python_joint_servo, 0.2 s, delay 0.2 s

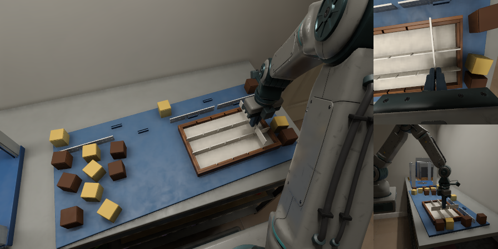R joints 29 33 -1 113 0 34 -29, 468 -228 91, 0 0 -100, 0 -100 0, 2. Torso joints 536. Base. Camera 130 134 696, 54 -18 -82, -31 -95 1
arm.servo_j([0.499, 0.581, -0.010, 1.968, 0.003, 0.592, -0.514])
arm.gripper.move(0.002)
torso.move(0.536)
base.move(0.000, 0.000, 0.000)

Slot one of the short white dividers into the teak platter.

arm.servo_j([0.514, 0.593, -0.007, 1.967, -0.010, 0.577, -0.548])
arm.gripper.move(0.000)
